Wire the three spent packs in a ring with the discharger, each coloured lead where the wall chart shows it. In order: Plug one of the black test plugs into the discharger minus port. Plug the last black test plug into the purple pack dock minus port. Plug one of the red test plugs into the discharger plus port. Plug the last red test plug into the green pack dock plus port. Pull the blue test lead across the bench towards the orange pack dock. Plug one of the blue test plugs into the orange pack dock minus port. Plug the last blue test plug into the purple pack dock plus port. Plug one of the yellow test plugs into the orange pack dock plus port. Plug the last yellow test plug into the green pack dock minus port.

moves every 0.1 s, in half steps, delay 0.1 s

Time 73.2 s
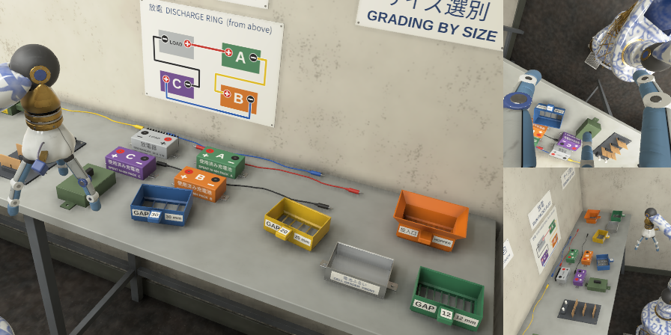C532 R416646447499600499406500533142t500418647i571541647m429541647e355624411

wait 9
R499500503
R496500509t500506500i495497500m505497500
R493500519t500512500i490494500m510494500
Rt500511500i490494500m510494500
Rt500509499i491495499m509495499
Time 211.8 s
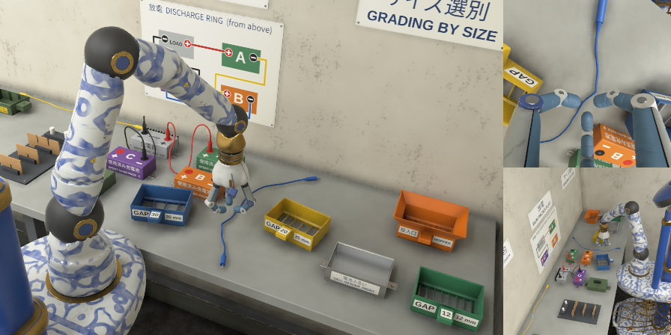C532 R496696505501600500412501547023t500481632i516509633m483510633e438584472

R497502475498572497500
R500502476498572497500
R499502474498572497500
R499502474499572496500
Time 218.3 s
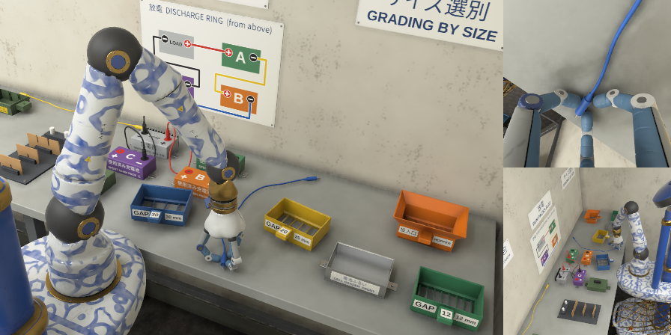C532 R496711474506599489600494496022t500481633i516509633m483509633e440585473

hold
R498504504t500505500i495498500m504498500
hold
Rt500504500i496497500m504498500
Rt500498500i501500500
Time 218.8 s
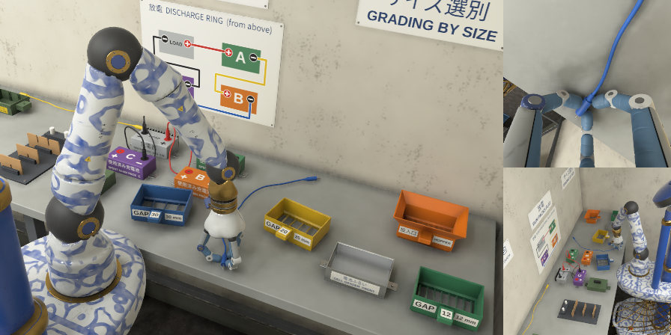C532 R496711474506599489600494496017t500484633i514509633m485509633e440585473

Rt500501499i497498498m502498498
Rt500503498i495496497m504497497
Rm503497497
hold
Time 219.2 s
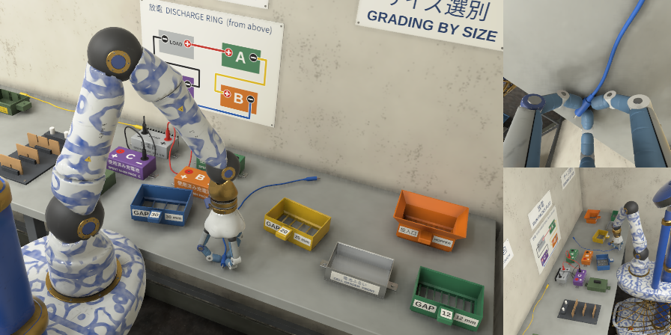C532 R496711474506599489600494496014t500484632i512508632m488508632e440585473

Rm501498499
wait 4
Ri498496498m500498500
hold
hold
R498498504t500507496i494493494m505495497
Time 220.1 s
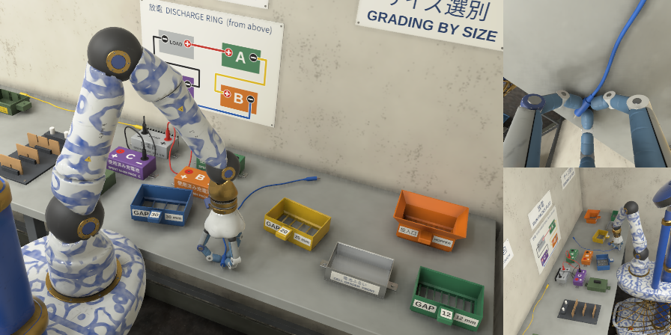C532 R496711474506599489600494496014t500484632i512508632m488507632e440585473

R498490504t500512493i488490489m510492492
R498484504t500514491i486489487m513491489
R497478502t500515490m511490490
R497464502i491488491m507489492
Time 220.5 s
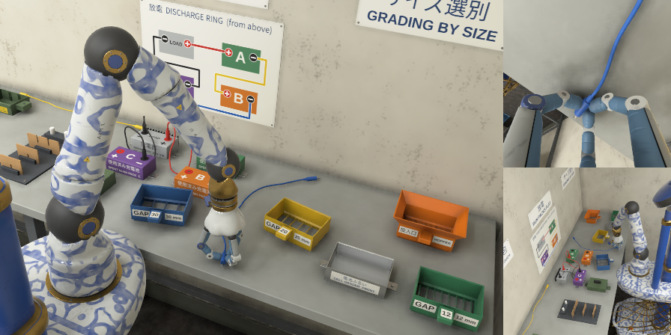C532 R496709474506599489600494496008t500485632i507507630m493507630e439584472

R498456504t500513492i492488492
R498472504
R498490504498500501500
hold
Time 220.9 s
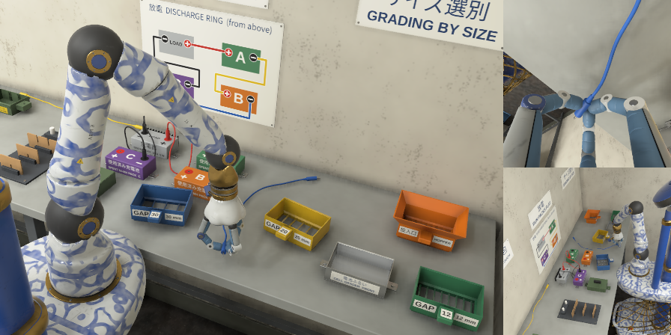C532 R496702474506599489600494496007t500485632i506507630m493507630e433582467

hold
Rt500514491i493487491m506488492
hold
R498498504
R498480504501498502500i494487492m505488493
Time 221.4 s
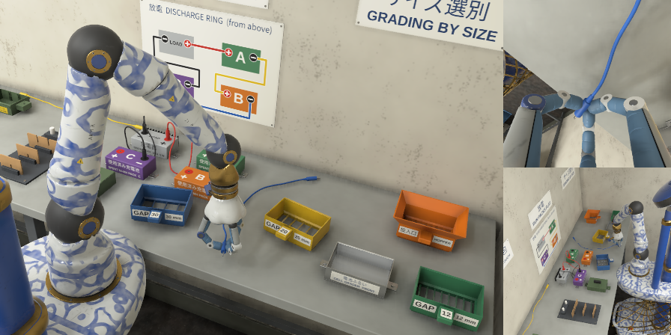C532 R496701474505599489600494496007t500485632i506507630m493507630e433582467

R496458505503494505500
R495430506509488509500
R494410509514482512500
R491400511517478517500
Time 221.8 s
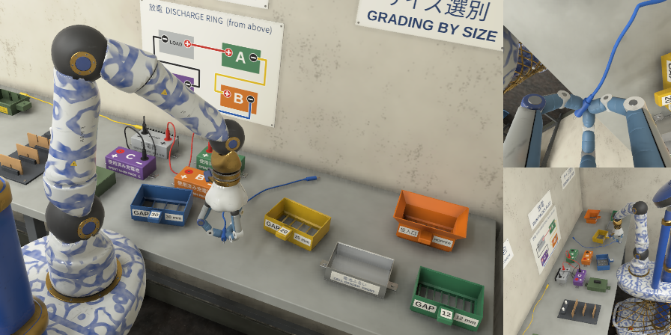C532 R495692475503600492600497500007t500485632i506507630m493507631e429581462

R490402517520478518500t500514490i495487492m504488493
R486408532523474518500
R477418548525472519500
R470440569525472519500t500515490i496486493m503488493
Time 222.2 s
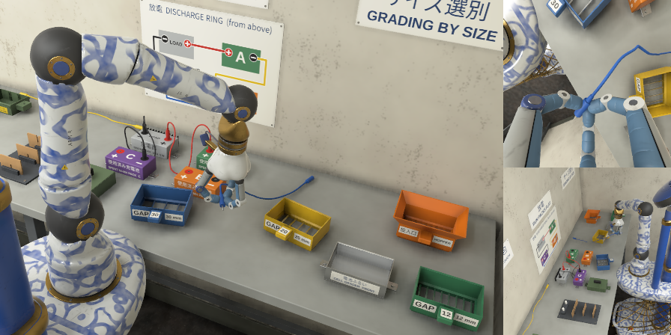C532 R492668480489599509597509521007t500485632i506506630m493506631e422580456

R465462586526474516500
R464482596526474513500
R467498599526476513500
R473512602528476512500t500515489i497486493m502487493
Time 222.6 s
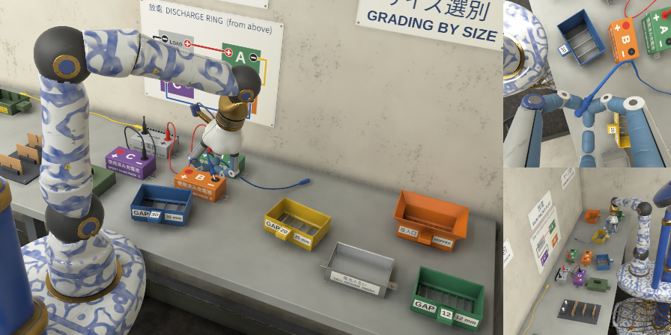C532 R484660498475594524590514542007t500485632i506506630m493506631e423580457

R479520603530478511500
R486528602530478511500
R492534603530480508500
R498540602531482505500
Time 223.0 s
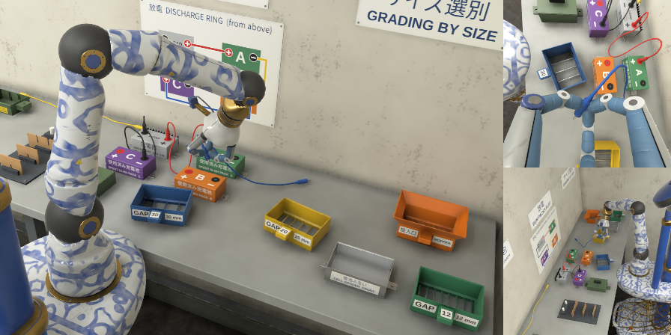C532 R480664519462585537580511559007t500484632i506506630m493506631e431582466

R500546598531482505500
R500556595529482507500
R501566585525486504500
R499580569521490502500
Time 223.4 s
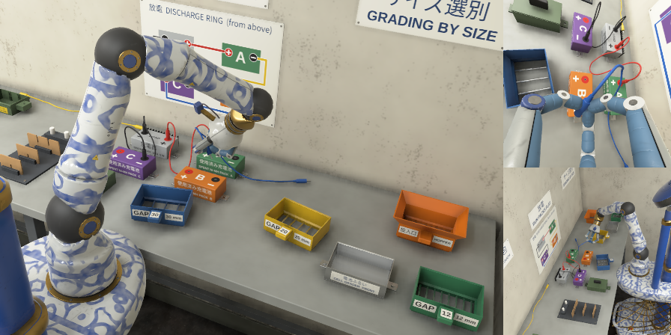C532 R479673540452574548571501570007t500484632i506506630m493506631e442587479

R500588549517494500500
R501578529510496500500
R501554512
R498534504
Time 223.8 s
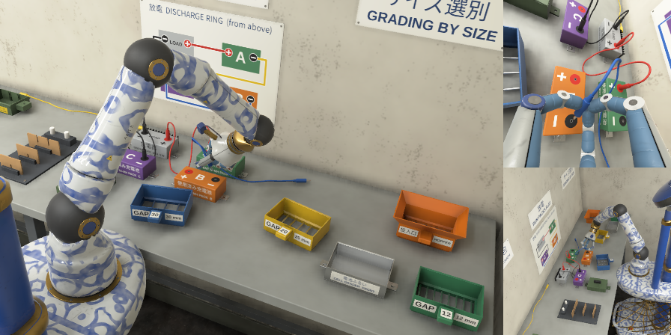C532 R479688548449568552567494574007t500484632i506506630m493506631e452594488

R497522502
R500512503
hold
hold
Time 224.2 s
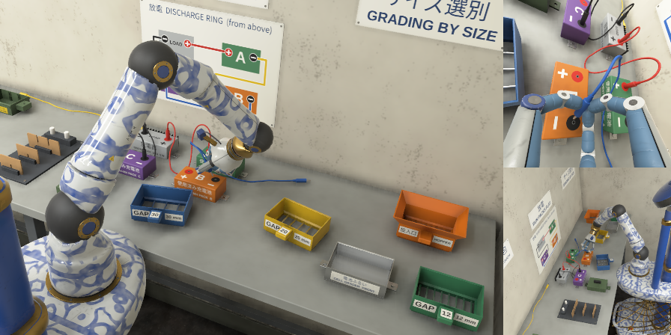C532 R479692549449568552568494573007t500484632i507506630m493506631e454596490

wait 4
R498506501
hold
R500504503
hold
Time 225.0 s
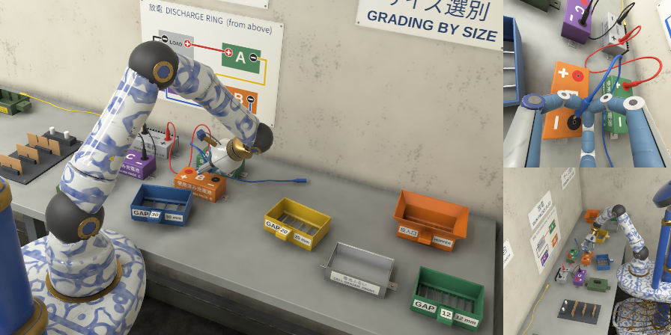C532 R479692548449568552568494573007t500484632i507506630m493506631e454596490

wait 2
R502506503t500516488i497487494m502487494
R505510504
R506510505
R506510505
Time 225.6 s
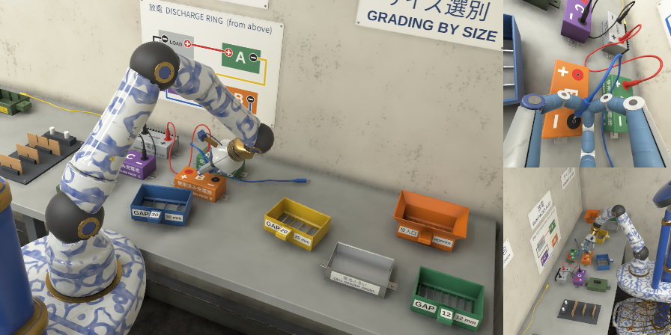C532 R480693548449568552568494573007t500485631i507506630m493506631e455597490

R503508505
R501508504
R500508503
R500508503
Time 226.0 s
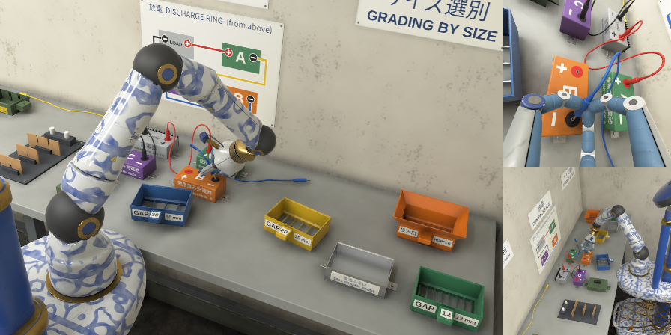C532 R481694549449568552568494573007t500485631i507506631m493506631e456598491

R501508504
hold
R501508504
hold
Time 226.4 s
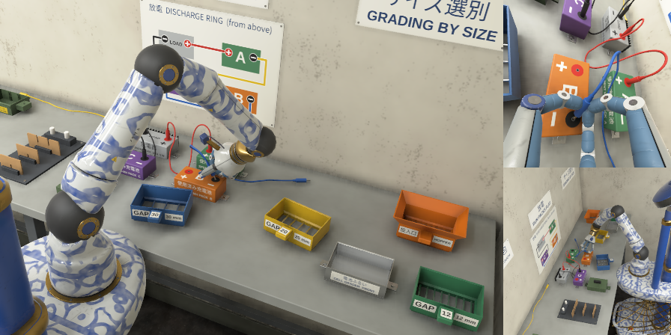C532 R481695549449568552568494573007t500485631i507506631m493506631e456598492

R500502503
hold
R498504504
R498504504
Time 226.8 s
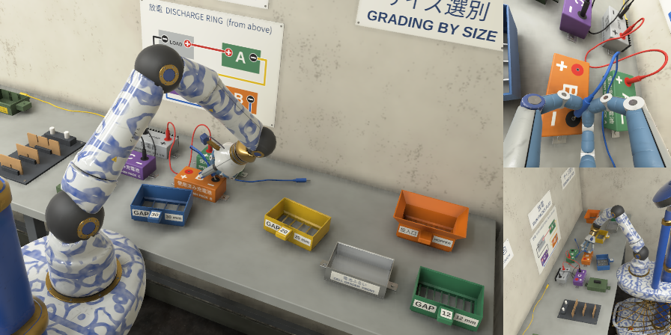C532 R481695549449568552568494573007t500485631i506506631m493506631e456598492

hold
hold
hold
R498506504
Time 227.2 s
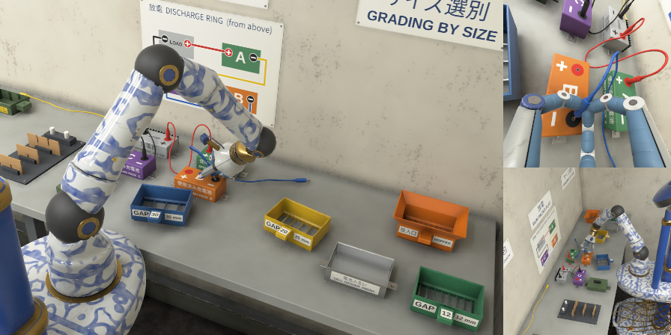C532 R481695549449568552568494573007t500485631i506506631m493506631e456598492

R500508503
R503506500
R506504498
R510502493496502498500
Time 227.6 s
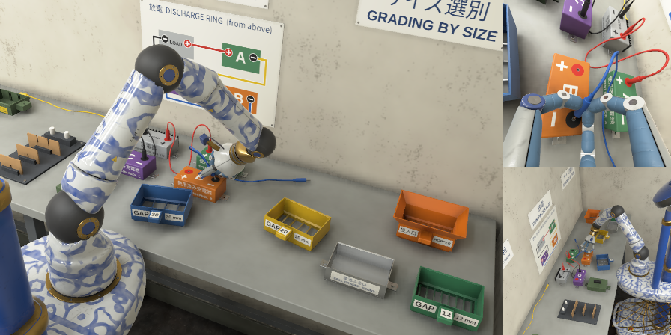C532 R481696549449568552568494573007t500485631i507506631m493506631e457598492

R515502490491502494500
R515502490487500492500
R515504490486500490500
R513504491486502490500
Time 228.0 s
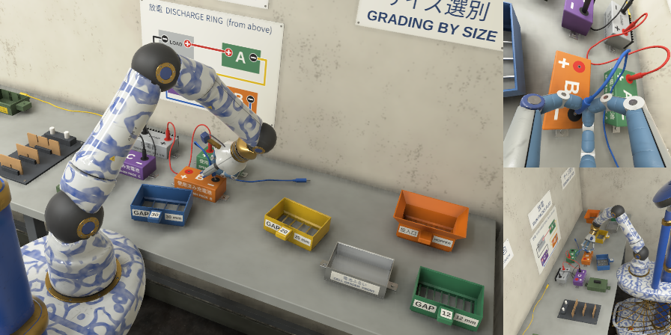C532 R482695548451571550568495573007t500484632i507506630m493506632e455597491

R513504494489502491500
hold
Rt500518486i497488494m501486492
R502506503499500498500
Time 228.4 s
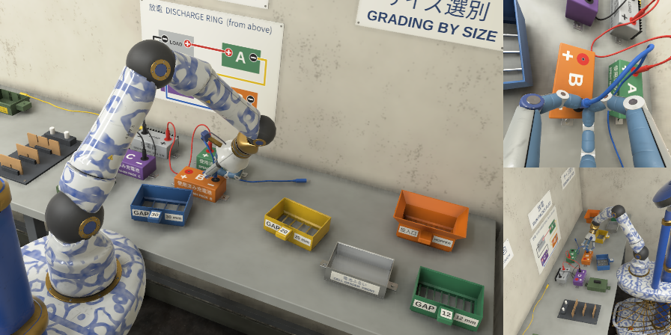C532 R485695545456578544568497573008t500483633i508505631m493506631e453596491

hold
Ri495487492m503493497
Rt500518485i494487491m503499501
hold
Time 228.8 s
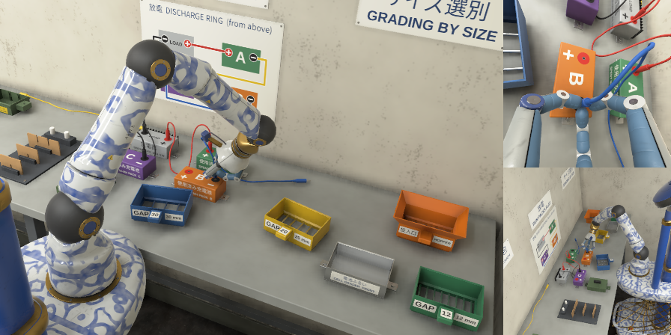C532 R485695545456579544568497573009t500483632i509505632m491497627e453596491

R502506503i493486490m502500502
hold
R502508503
R501512504i492486489m502501503
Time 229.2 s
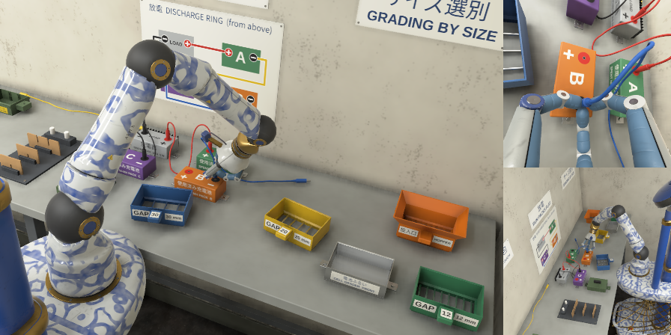C532 R485695545456579544568497573008t500484632i509505632m491498627e453596491

R501514504
R499514506
R499516506
R499516506i491485488m503498499
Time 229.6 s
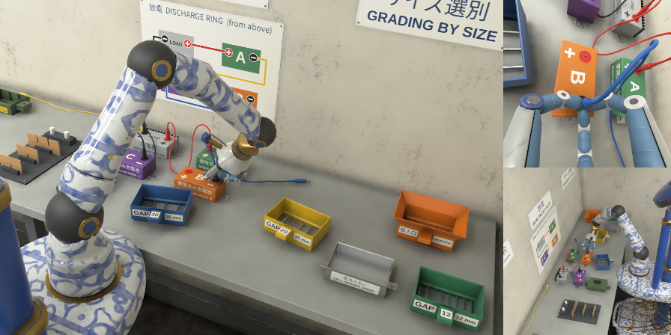C532 R485696545456579544568497573009t500484632i509506632m491500630e453596492

hold
hold
hold
hold
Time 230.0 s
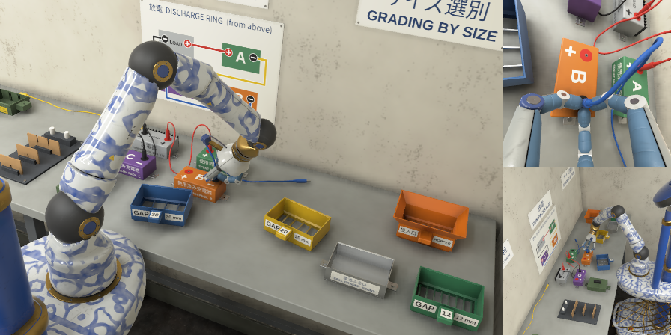C532 R486697545456579544568497573009t500484631i510506632m490501630e454597492

hold
R499502506t500512491i492490492m503499499
R499500506499500498500t500504498i498496498m501500500
R498498504498500497500t500499500i501500500m500501500
R496496505491500491500t500499500i502500500m499501500
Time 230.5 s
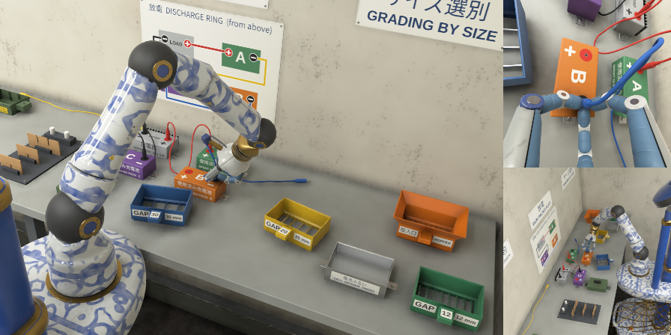C532 R486697545457579543568498573009t500484632i509506632m490501631e453597492

R493492505479500480500t500498500i502500500m498501500
R493490505467500470500t500497500i503500500m497501500
R495488506458500461500t500494500i507503500m493505501
R495486506456500458500t500497500i507503500m494506501
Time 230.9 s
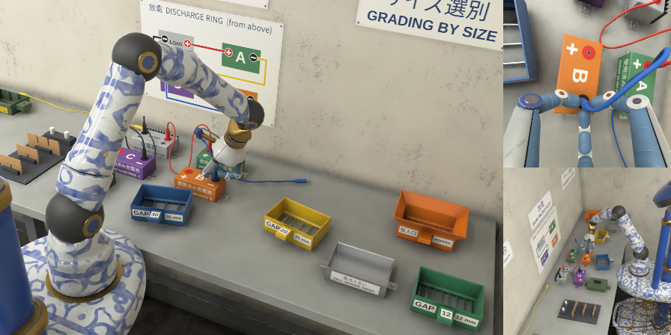C532 R485695544471592528568499574015t500481632i512507632m488502631e446593492

R495490506459500458500t500500501i505503500m495506501
R496496508465500464500m498504501
R497500507478500479500t500501500m499503501
R500502503491500491500
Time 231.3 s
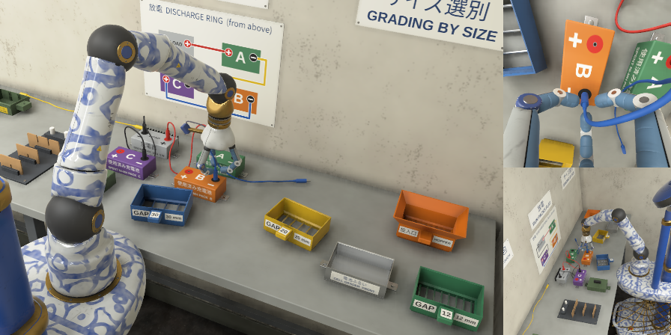C532 R485693545498600502567500574025t500479633i518510632m482509632e433591496

hold
R498502504
hold
hold
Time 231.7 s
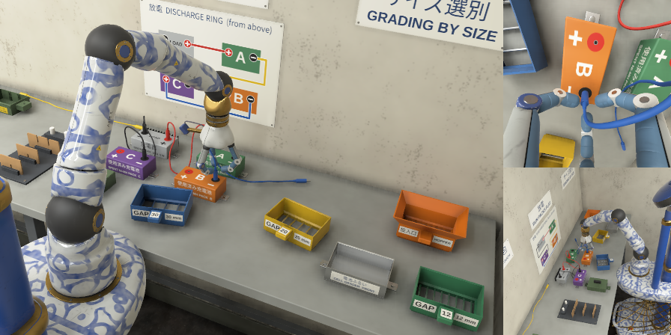C532 R485693544500600500567500574026t500479632i518511632m482510633e432592497

hold
R498502501t500505500i496498500m504498500
R497500500
R497500500i496498500m504498500
Rt500504500i496498500m504498500
R500502503i496498500m504498500
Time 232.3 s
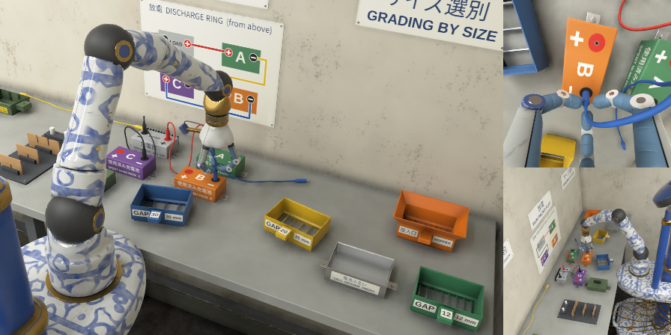C532 R485692544500600500567500574017t500484632i515509632m486508633e432591496

Rt500504500i496497500m504497500
Rt500504500i496497500m504497500
Rt500504500i496497500m504497500
Rt500504500i496498500m505498500
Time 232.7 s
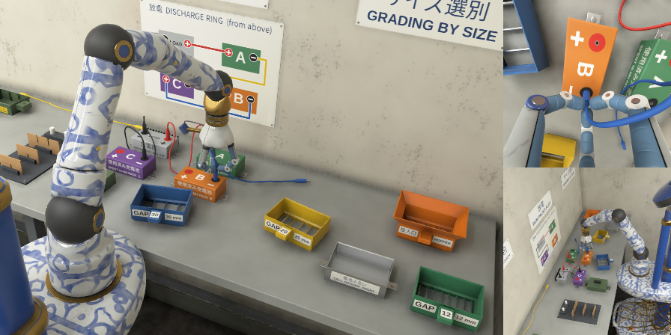C532 R485692544500600500567500574007t500488632i510506632m490505633e432591496

Rt500499500i496498500m505498500
Rt500508494i489494491m512494491
Rt500517486i479488479m521488478
Rt500523480i473485468m527485467
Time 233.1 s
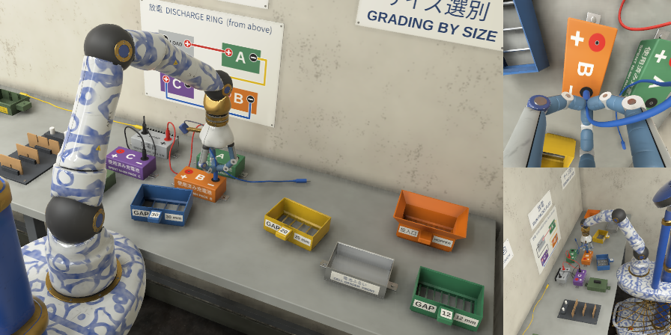C532 R485692544500600500567500574002t500490633i508504633m493504634e432591496

hold
hold
R500510503
R500514503
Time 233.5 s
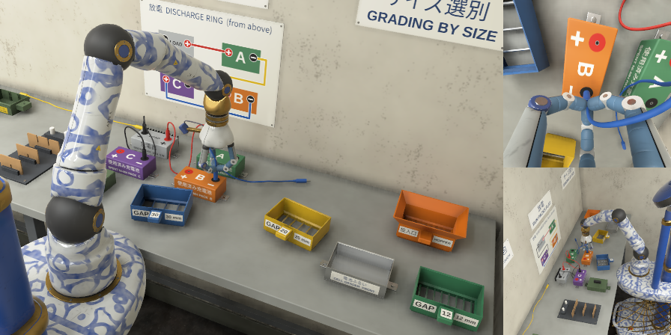C532 R485692544500600500567500574002t500491632i508505633m493504633e432591496

R498516504
R498516504
hold
R498518504
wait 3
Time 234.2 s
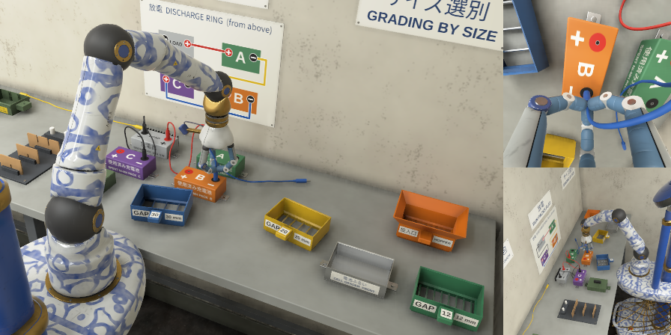C532 R485693544500600501567499574002t500491632i508505633m493504633e432591497

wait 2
R499502506t500520483i475485472m525485471
R499500506t500508492i487492486m513492485
Rt500494498i503502497m496502496
R501498502t500498500i502501499m498501499
R513478498t500493501i507504501m492505501
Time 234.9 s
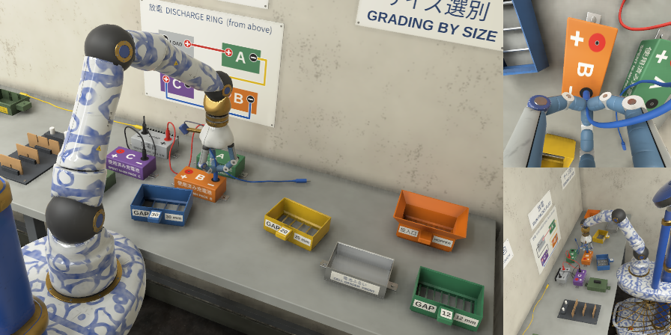C532 R485693544500600500567500574003t500490631i508504632m493504632e432592497

R530458494t500492501i509505502m491505502
R552442491t500494501i506504501m493504501
R564428487
R554414494499498498500
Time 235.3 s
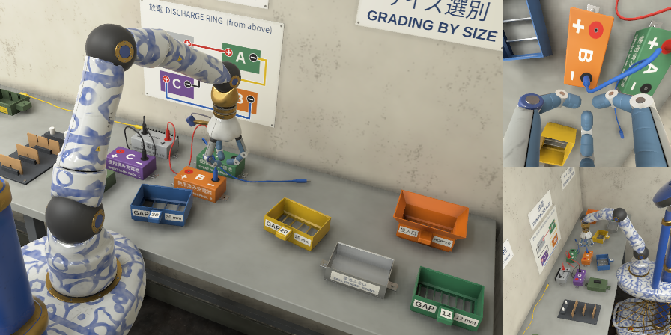C532 R492684542500600500567500574021t500481632i516509632m484509632e433591495

R542408505499492498500
R559438525499474496500
R586476543501458494500
R600504549501452494500
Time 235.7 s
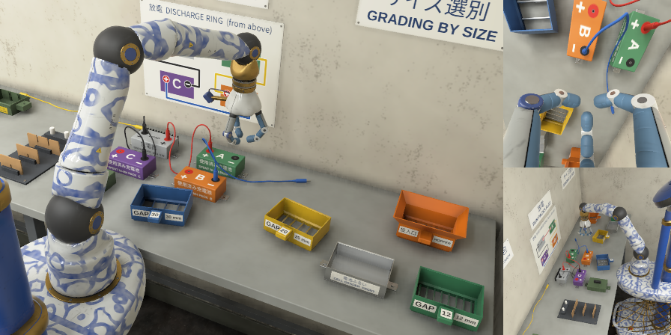C532 R504666543501600501560499580023t500481633i516510633m483510633e438592495

R599518548501450492500
R594540547503448491500
R587562541501448492500
R580578537501448492500
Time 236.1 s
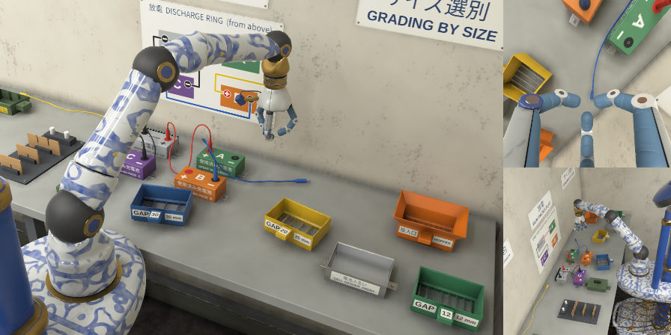C532 R525669553505600503527496596023t500481633i516510633m483510633e455606505

R572588533500454490500
R559598529501464492500
R544604525501474494500
R528590519500486497500
